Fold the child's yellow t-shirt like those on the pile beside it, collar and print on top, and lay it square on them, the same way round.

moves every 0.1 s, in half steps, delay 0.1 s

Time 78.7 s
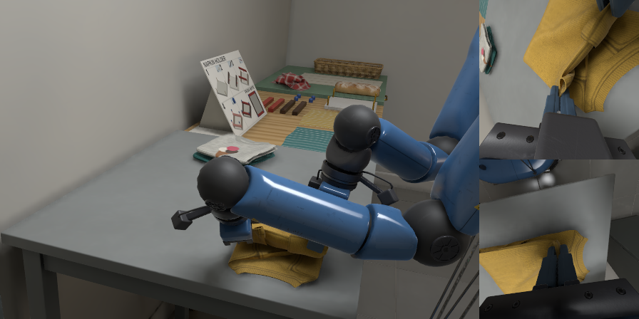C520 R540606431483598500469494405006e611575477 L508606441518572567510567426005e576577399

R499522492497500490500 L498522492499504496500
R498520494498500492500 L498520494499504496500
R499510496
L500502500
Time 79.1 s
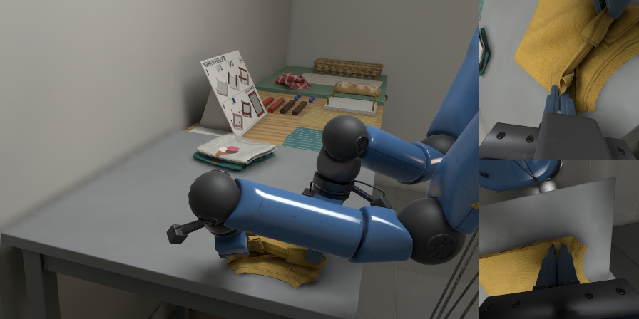C520 R539611429489599498469495405007e608574476 L507611439522572566510566425005e574577399

R502500499
hold
hold
hold
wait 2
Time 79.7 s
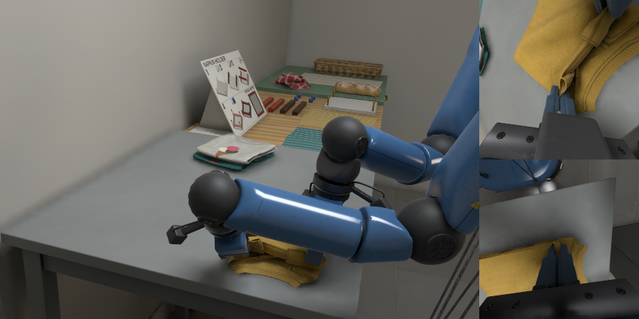C520 R539611429489599498469494405007e608574476 L507611439522572566510566425005e574577399

hold
hold
R500500500502500499521 L500500500500500500521
hold
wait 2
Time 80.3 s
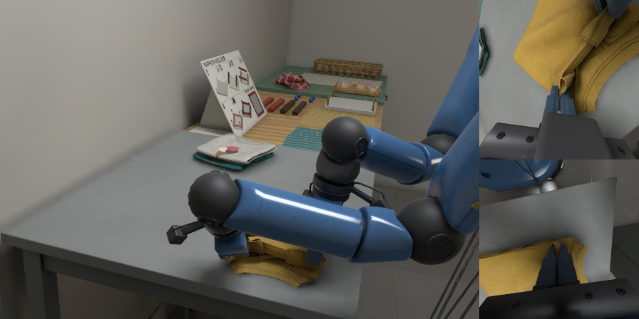C520 R539611429489599499469495405007e608573475 L507611439522572566509566425005e574577399

R500498500
hold
hold
hold
R499498496 L499498496500498500500
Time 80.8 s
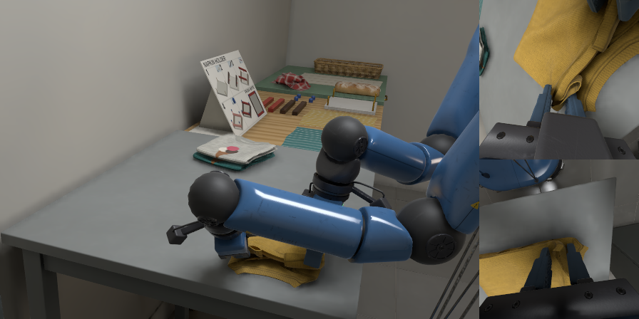C520 R539611429489599499469495405028e608573475 L507611439522572566510566425026e574577399

R495494485 L496494487500496500500
R493490479501498502500 L491490480501496502500
R494490481501496502500 L491488478501496502500
R495490485501496502503 L491488478499496503503
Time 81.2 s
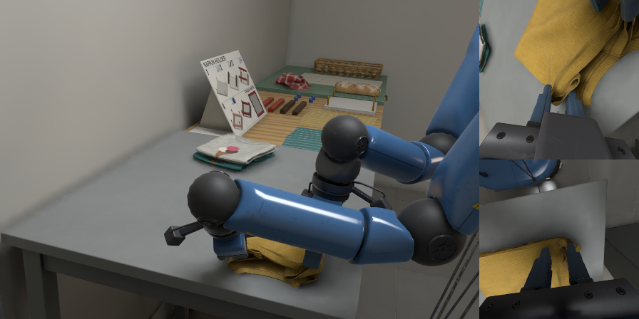C520 R538610426488599499470495405028e607572474 L506610436520572567511566426026e574577398

R495490491501496502500 L491490480499494503500
R497488497501494502500 L493490477497492503500
R499488503503492503500 L492488475497490503500
R499488509504488505500 L492486475494488502500
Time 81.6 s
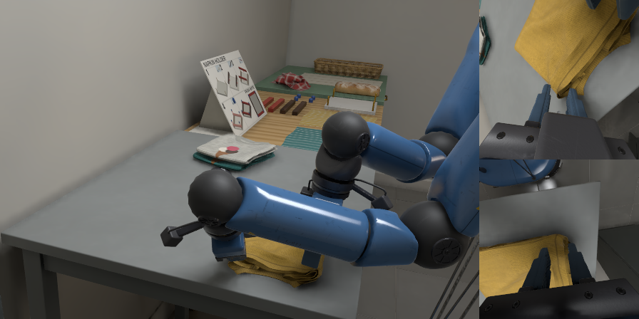C520 R537607424487599499474496404030e606571472 L504607431515573566514565425029e574577396

R497488516504482505500 L493486471492482501500
R496486520506478504500 L495486470491478499500
R495486525506474506500 L495486470491474497500
R496486527506472506503 L496486470489472497504
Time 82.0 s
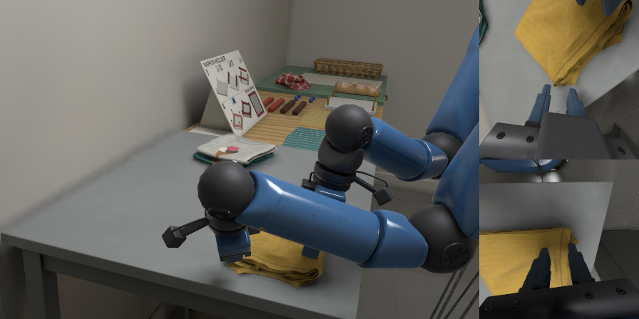C520 R536604428483599501489499401031e607572473 L502604425505577563525560424029e576578395

R494488527508470504500 L496488470489470497500
R493490525509470503500 L497490472491470497505
R493494523508470504500 L500492475491472497500
R493496523507470502504 L503496478492474496506
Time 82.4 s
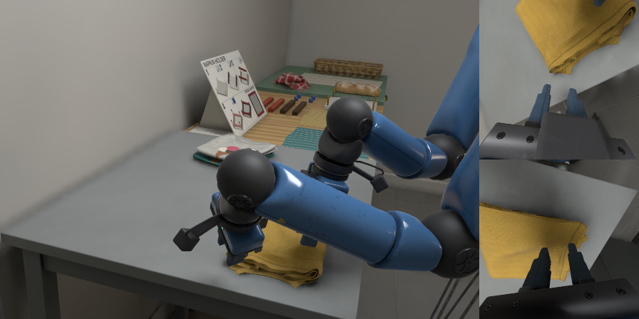C520 R535602434479598502512504401032e608573476 L501602418493582557543554428034e580579394

R492498521508472499500 L504500480492474494500
R492500520508470498500 L505500482492472494500
R490500520508468498500 L508500480494470496500
R488500523508468498500 L510500480494470496500
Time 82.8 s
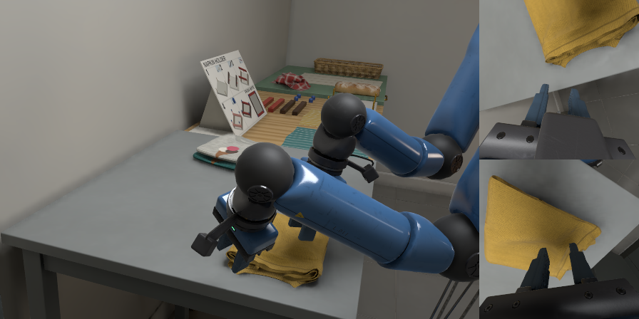C520 R533602439479598502535509407035e608574478 L502602413485586549560548436035e584580394

R488500523508468498503 L512500479494470496500
R488500523507466496500 L513500481496470495503
R487500523509464495500 L515500481496470495500
R485500519509464495500 L515500481497470497500
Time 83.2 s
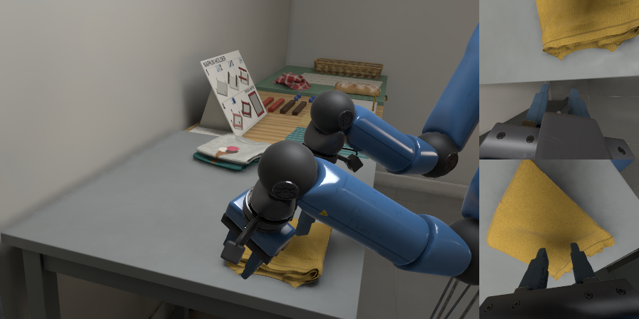C520 R530602444481598503558513420038e606573479 L505602409477588542575543450035e590582395

R485498518507464496500 L515500482499468496500
R485498518507464496500 L518500484500468494504
R485500518507466496500 L518500484500470494500
R484500516507466496503 L517500486501470496500
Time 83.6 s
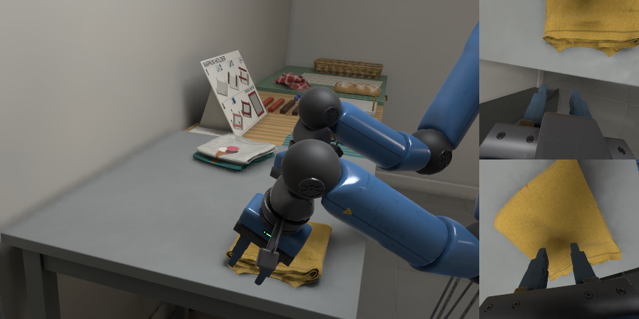C520 R527602448484599504578515440038e603572480 L509602405471589535587540470039e597583396

R485500511507466496500 L516500491503470495500
R487498506505472496500 L513500494503478495500
L508500498501490497500
hold
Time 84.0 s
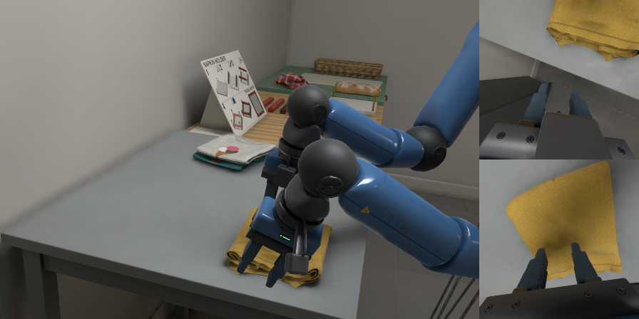C520 R524602450486599505590514460041e600571480 L512602403468590530592537488039e602584397

R500500500500500500500
L500500500
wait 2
R492500502501486497500 L510500499503488495503
R486500502503472497504 L518500498503478491505
R482498504503468495500 L521500500503476491500
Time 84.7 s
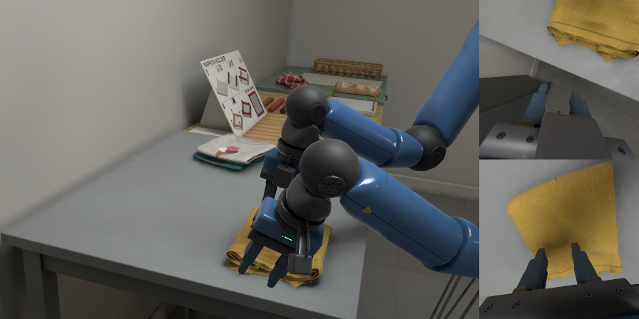C520 R523602450487599505592514464041e599570480 L513602403468590530593536492039e603584397

R484500501503470495506 L521500501503474491507
R483500499503470495500 L521500501503474491500
R483500499503468497500 L522502503504474492500
R485500499503468497500 L521502506504474492500
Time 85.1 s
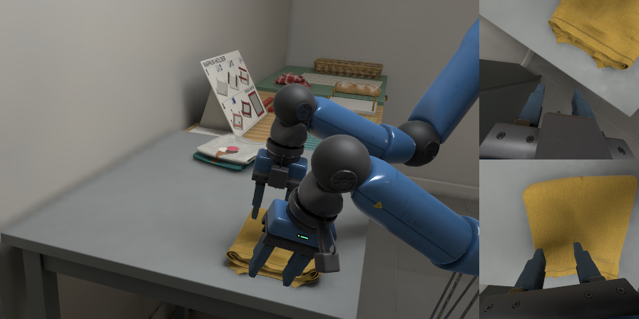C520 R519602450490599504599511487047e595567479 L517602403470592526595529511046e606584397

R484500497503470495504 L519500506504474492504
R486500496503470495500 L519500507504474492500
R486500494503470495500 L518502509506474492500
R487500494503468495500 L518500509506474492500
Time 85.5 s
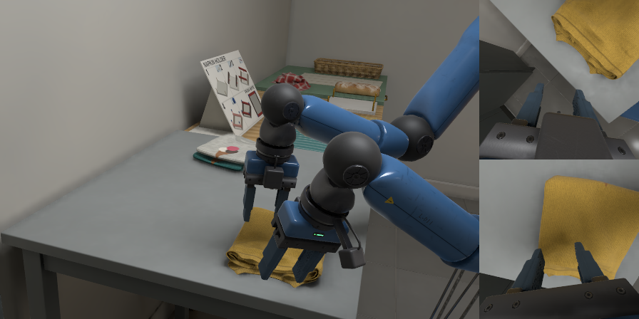C520 R516602450492600504599507512051e591564478 L522602404470593522592523531050e611584398

R489500493503468497504 L518500511505474490504
R489500491503470497500 L516502512505474490500
R491500490503470495500 L514502512504474492503
R490500489501468496500 L515500514506472492500
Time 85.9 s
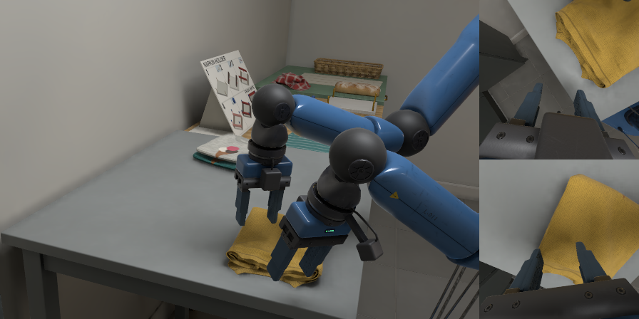C520 R513602448495600505592503538055e587560476 L526603407472594520584514553057e614584398

R491500486503466495505 L516500518508472491500
R490500482502466493500 L518502522506470492500
R489502478502466493500 L516502524505470490504
R488502476503466495500 L517502526507470489500
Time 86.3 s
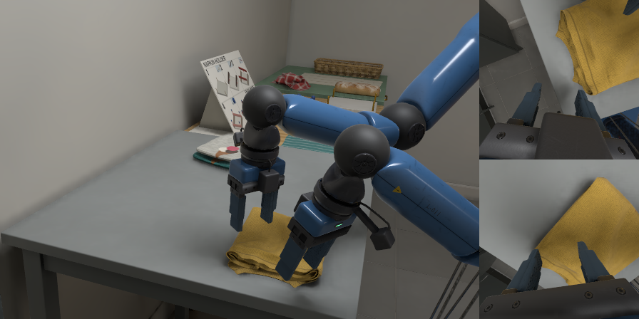C520 R511603445498600506581498558060e584557474 L529603410473595518572507569057e616584398

R488502476503466495504 L517502526508470491500
R490504476502468493500 L515502527506470492500
R490504476501470496500 L515502527505472490500
R491504478499474496500 L514502523503476491500
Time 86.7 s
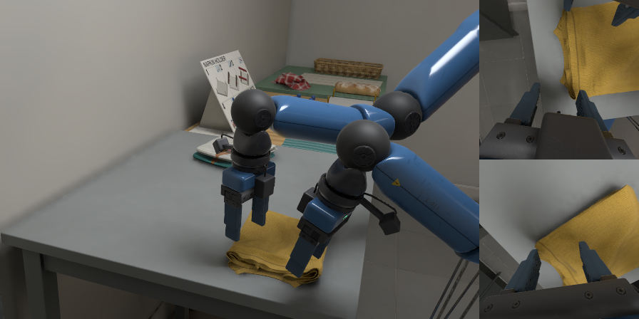C520 R508604440502600508563493577064e579550470 L533604416476596517554499584061e617584397

R492504482499476496500 L510504518503480491503
R494504483499478498500 L507506515503482491500
R497504484500482500500 L504506513501484491500
R498506486500484500500 L506506511501486491500
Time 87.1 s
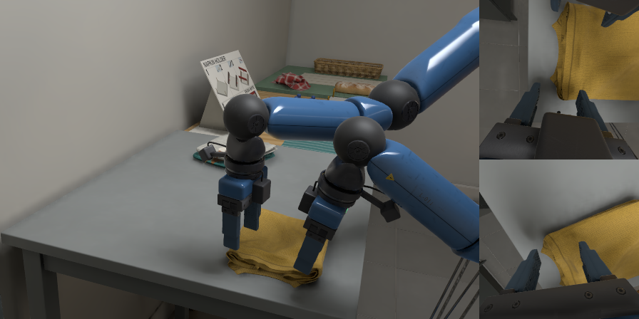C520 R506605435503600508547492588064e576545467 L535605420481597515539493592061e616584396

R498508488500486500500 L505506509499490492500
R499510492500492500500 L502510506499494492500
R501510497500496500500 L501512504499498492500
R500512500 L503514501498500492500
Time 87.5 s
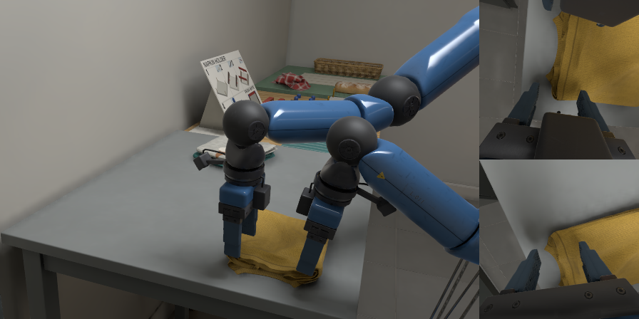C520 R506607433502600508538492592064e575543465 L536606423486598514531491595064e614584397

R499516498 L503516501498500494500
R500518500 L500518500498500494500
R500518500 L500518500498500494500
R500512500 L500510500499500496500
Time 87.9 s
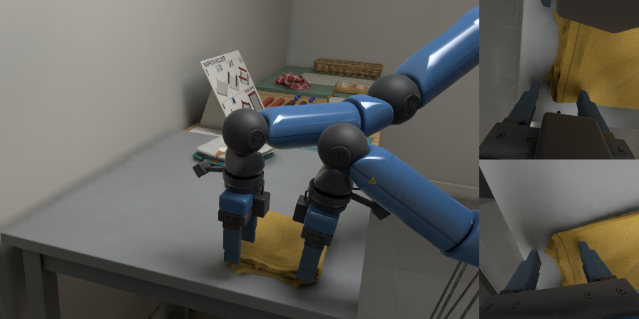C520 R506610432502600508537492592064e575542465 L536610423491599512530491595064e612584397

hold
hold
L502500499
hold
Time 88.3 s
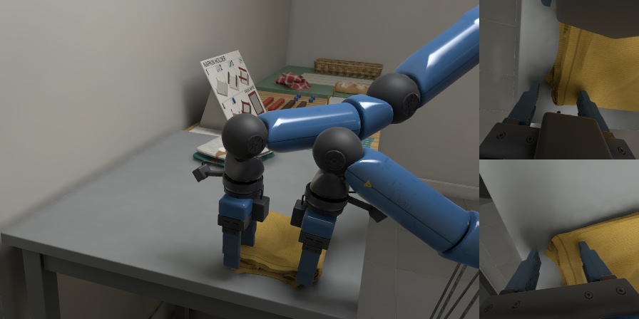C520 R506612432502600508537492592064e575542465 L536612423493599512530491595064e612584397

R500506500 L500506500499502498500
R500512500499500498500 L501514502499502496500
R498516501 L501516504499502496500
R499516503 L501516502497500497500
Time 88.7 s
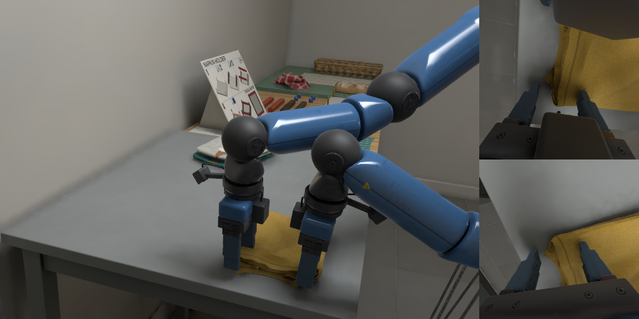C520 R506614432503600508537492592064e573539464 L536614423495599511531491595064e612584397

L501510502
R500502500
hold
hold
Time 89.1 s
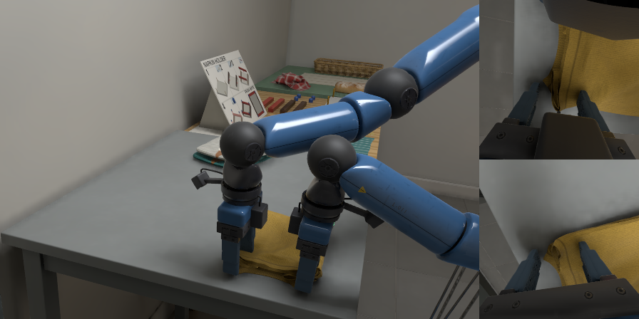C520 R506615433503600508537492592064e573539464 L536616423496599510530492595064e611584397

hold
R501502502 L500502500
R501504502 L500504500
L500504500
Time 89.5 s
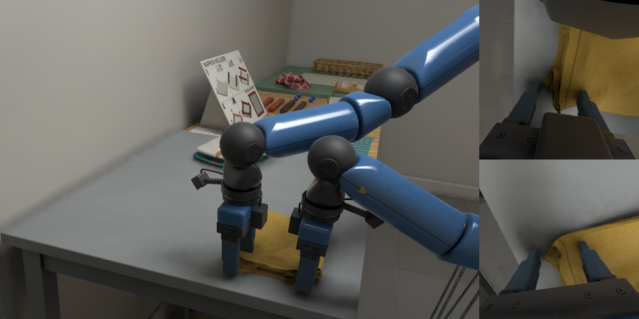C520 R506616433503600508537492592063e573539464 L536616423496599510531492595064e612584397

R500502500500500500491 L500506500500502500490
hold
R500502500
hold
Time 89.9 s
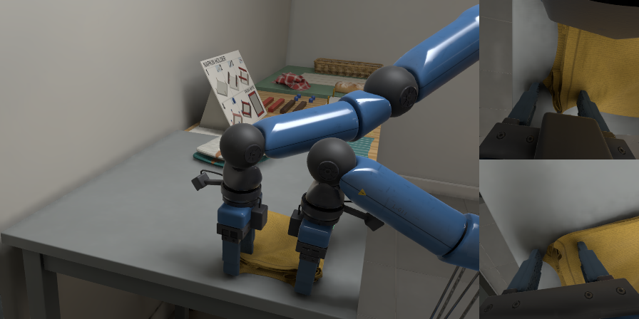C520 R506616433503600508537491592055e573538464 L536617423496599510531491595063e612584397

hold
R500504500 L500502500
R500506500500500500491 L500504500500500500491
hold
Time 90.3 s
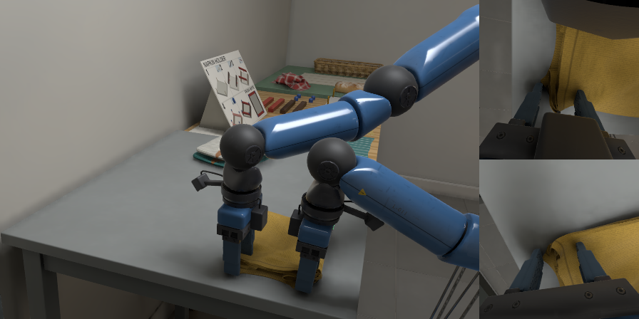C520 R506617433503600508537491592046e572538464 L536617424496599511531491595046e612584397

L500506500
R499504498
R499506498
hold
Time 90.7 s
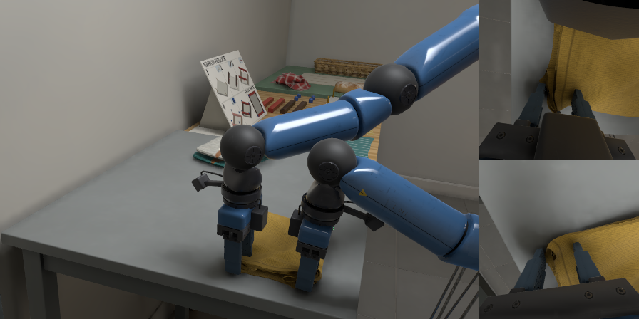C520 R506617433503600508537491592046e572537464 L536617424496599511531491595046e612584397

R500504500500500500490 L499506498499500498490
R500506500
hold
L499508498498498501500
